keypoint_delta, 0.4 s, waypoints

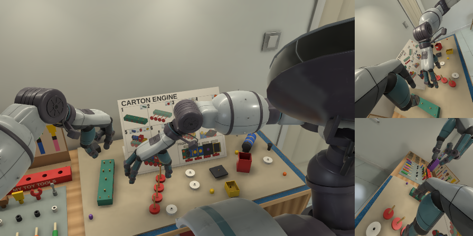R -80 701 683, -5 100 -1, -98 -5 -18, 105, tips 22 -3 153, 33 121 156, 9 123 154. L -222 553 647, -1 100 9, -57 7 -82, 12, tips 21 -35 153, 24 -80 155, 9 -55 93. Base. Camera 822, 1 56 83, 100 -2 0

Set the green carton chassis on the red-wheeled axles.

R420486546479496495532503506t499514500i500487498m500482500 L495495493498501500497501501t501501500i500500499m500500500 B500500500
